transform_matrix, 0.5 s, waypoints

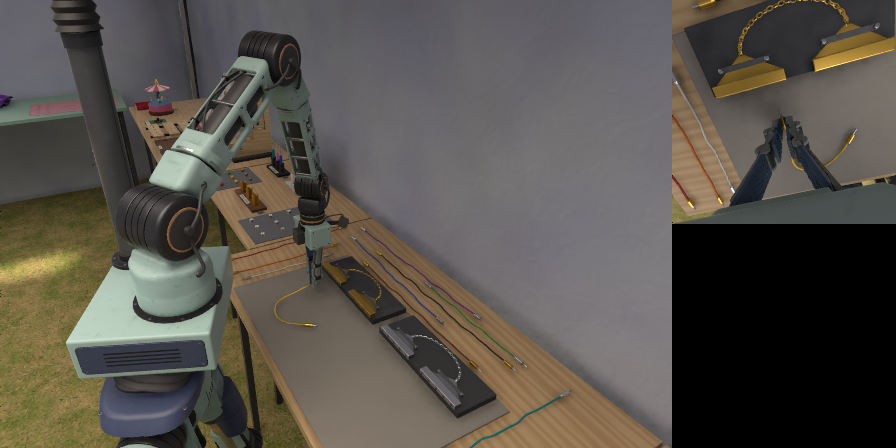R 275 375 53, 0 0 -100, 40 -92 0, 8. Base. Camera 254 -689 791, 7 88 -47, 100 -8 -1
matrix: 0.918 0.396 -0.004 0.275 0.396 -0.918 -0.003 0.375 -0.005 0.001 -1.000 0.053; gripper: 0.008
base: 0.000 0.000 0.000

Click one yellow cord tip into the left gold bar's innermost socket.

matrix: 0.922 0.388 -0.004 0.308 0.388 -0.922 -0.003 0.376 -0.005 0.001 -1.000 0.044; gripper: 0.000
